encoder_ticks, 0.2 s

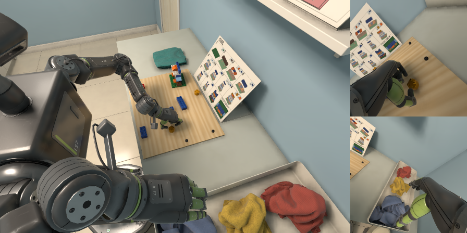R joints 3 124 27 128 -74 64 -128, 370 -262 414, 0 0 -100, 100 0 0, 96, tips 15 -12 123, 21 106 124, 4 106 125, -13 107 122, -28 104 102. L joints 47 48 -79 122 18 -80 83, 418 162 39, 1 0 -100, -100 -9 -1, 23, tips 16 -20 107, 16 -73 108, 6 -44 74, -10 -40 66, -21 -39 60. Torso joints 436. Base. Camera 377 -349 820, 7 59 -80, 99 -16 -3
2080,3464,2354,3507,1207,2773,597,96,15,-12,123,21,106,124,4,106,125,-13,107,122,-28,104,102,2583,2595,1147,3441,2248,1140,2987,23,16,-20,107,16,-73,108,6,-44,74,-10,-40,66,-21,-39,60,436,0,0,2048

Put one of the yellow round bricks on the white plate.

2080,3464,2354,3507,1207,2773,597,96,15,-12,123,21,106,124,4,106,125,-13,107,122,-28,104,102,2574,2596,1146,3427,2244,1159,2986,25,16,-19,107,16,-75,108,6,-44,74,-10,-40,66,-21,-39,60,436,0,0,2048
